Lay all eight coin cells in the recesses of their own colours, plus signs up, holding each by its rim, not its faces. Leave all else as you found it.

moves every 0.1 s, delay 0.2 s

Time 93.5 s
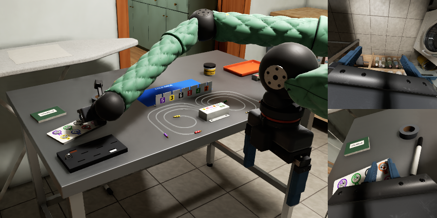C527 R431634507448550569580499560030e540563559 L549599370500600500541500409110e646561291

R501474463484500488500
R502479453483501487500e490498467
R501485447483500487500e489500461
R501489445483500488500
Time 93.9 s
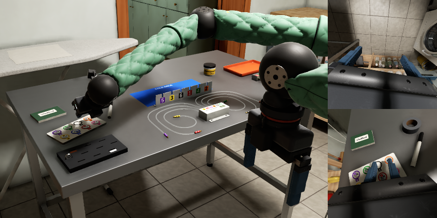C527 R431627496456568559580500560030e539561558 L549599370500600500541500409110e646561291

R501492444483500488500
R502495444483500488500
R502497444483500488500
R503500444483500488500e492513449
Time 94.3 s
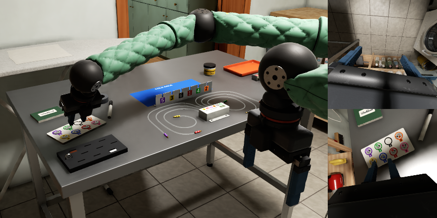C527 R431623474470587540580500560030e536561546 L548599370500600500541500409110e646561291

R502504448483500488500
R502507452483499487500
R502512465483500487500
R502513477484500489500
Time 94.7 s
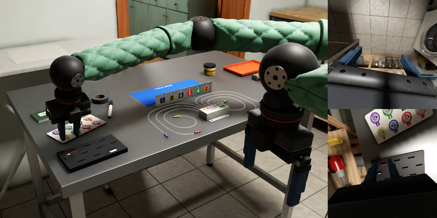C527 R431625452487597518580500559030e533564530 L549599370500600500541500409110e646561291

R502510491490500494500
R502503497496500498500
hold
R502497500500500500500
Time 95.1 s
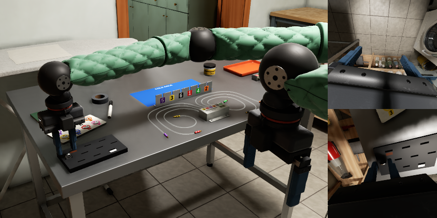C527 R431630444500600500580500560030e533571522 L548599370500600500541500409110e646561291

R502499500
R501505500
R501511500
R502511500
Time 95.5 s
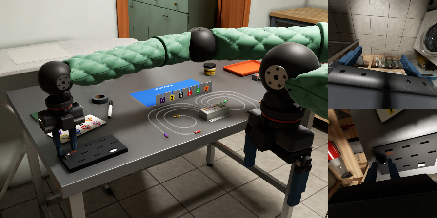C527 R432630443500600500580500560030e533572522 L549599370500600500541500409110e646561291

R502506500
hold
hold
R502498500500500500486
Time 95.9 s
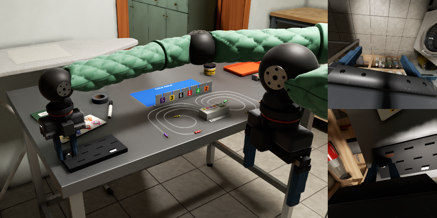C527 R432634443500600500580500560030e533574522 L549599370500600500541500409110e646561291

hold
hold
R501498500
hold
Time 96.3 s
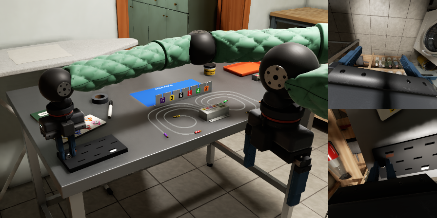C527 R432634443500600500580500560019e533574522 L549599370500600500541500409110e646561291

R501493500
R501487502501500501500
R500478509506500505500e500487492
R499474520513500510500
R497473533516500513500
R496480544517500512500
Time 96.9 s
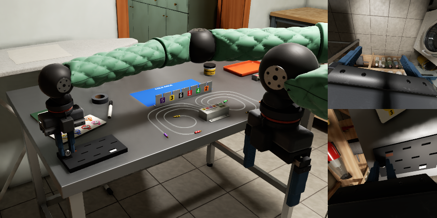C527 R431630445498600503580500560019e533571523 L548599370500600500541500409110e646561291

R495487550517500512500
R494491551517500512500
R494496552517500512500e503494517
R495498550517500512500e503495515
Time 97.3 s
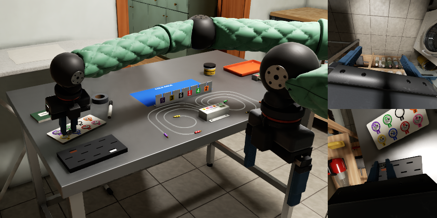C527 R429622461480594526580500560019e534563534 L549599370500600500541500409110e646561291

R495501551517500513500e503500516
R495506549517501513500e503505513
R496512544517500513500e501506507
R497516538518500513500
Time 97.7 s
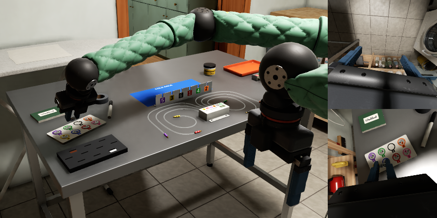C527 R427622482465581547580500560019e536560546 L549599370500600500541500409110e646561291

R498519525517500513500
R500516513515500512500
R501509505510500507500
R502502501504500503500
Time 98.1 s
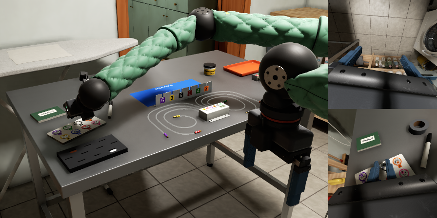C527 R425629498452559564580500560019e537561551 L549599370500600500541500409110e646561291

hold
R502498500
hold
hold
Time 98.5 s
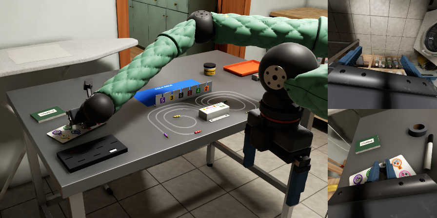C527 R425632499448550569580500560019e537563549 L548599370500600500541500409110e646561291

R501498499
R501497499
hold
hold
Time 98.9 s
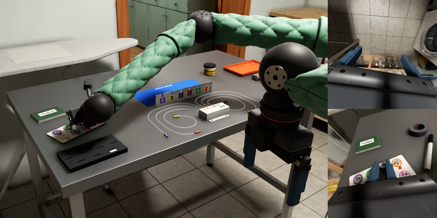C527 R425632499448550569580500560019e537563549 L549599370500600500541500409110e646561291

hold
R502501499
R502504499
R502504499
R501502500501500500511
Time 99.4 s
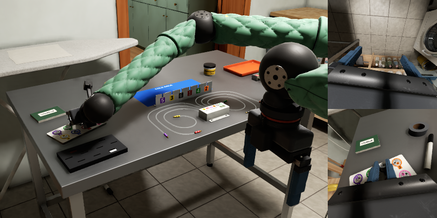C527 R425632499448550569580500560019e537563549 L549599370500600500541500409110e646561291

hold
hold
hold
R502496499498500499530
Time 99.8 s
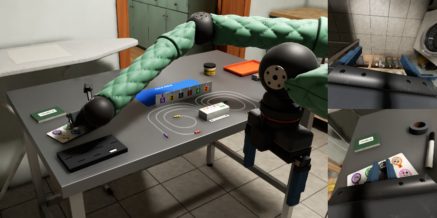C527 R425634499448550570580500560030e536564549 L549599370500600500541500409110e646561291

R502487498493500495500
R504476497487500491500
R507467493484500489500
R511465488483500488500e501489502
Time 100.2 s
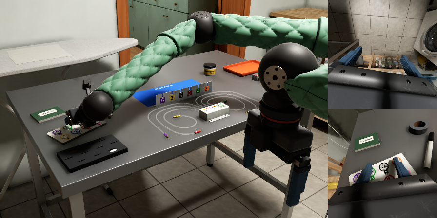C527 R425631498451557566580500560060e537563550 L548599370500600500541500409110e646561291

R514466481483500487500
R517468479483500487500
R517473479484500487500
R515475481484500488500
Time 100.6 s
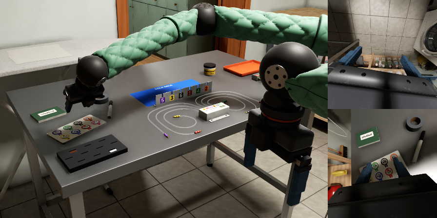C527 R429618493463578550580500560060e539557555 L549599370500600500541500409110e646561291

R512479485484500488500
R508483491485500489500
R505489495491501493500
hold
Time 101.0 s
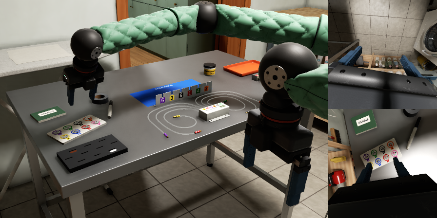C527 R434609486477593530580500560060e540556557 L548599370500600500541500409110e646561291

hold
hold
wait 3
R502497501
hold
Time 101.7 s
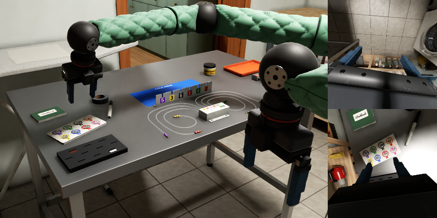C527 R435608485482595525580500559060e540556558 L549599370500600500541500409110e646561291

hold
hold
hold
hold
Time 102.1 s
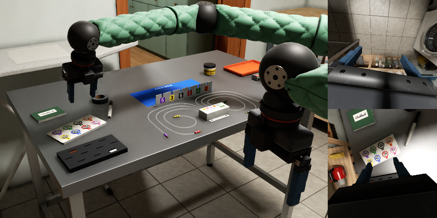C527 R435607485482595525580500559060e540556558 L549599370500600500541500409110e646561291

hold
hold
hold
hold
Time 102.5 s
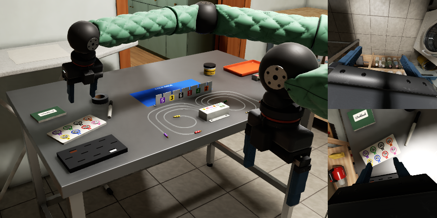C527 R435607485482595525580500559060e540556558 L549599370500600500541500409110e646561291

hold
hold
hold
hold
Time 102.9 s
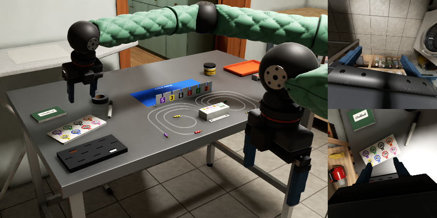C527 R435607485482595525580500559060e540556558 L549599370500600500541500409110e646561291

done
